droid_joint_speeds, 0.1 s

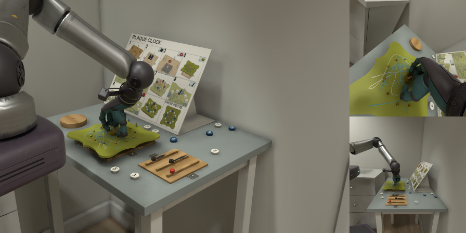R joints -45 71 -58 108 -76 -84 35, 467 114 33, 0 -1 -100, 15 99 -1, 25, tips 17 19 106, 17 74 107, 6 44 74, -10 40 66, -22 39 60. Torso joints 713. Base. Camera -263 -646 507, 75 55 -37, 59 -81 2

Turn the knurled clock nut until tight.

[0.03, 0.20, -0.09, -0.73, -0.93, -0.49, -0.98, 0.74, 0.000, 0.000, 0.000, 0.000, 0.000, 0.000, 0.000, 0.000, 0.000, 0.000, 0.000, 0.000, 0.000, 0.000, 0.000, -0.001, 0.000, 0.000, 0.00]
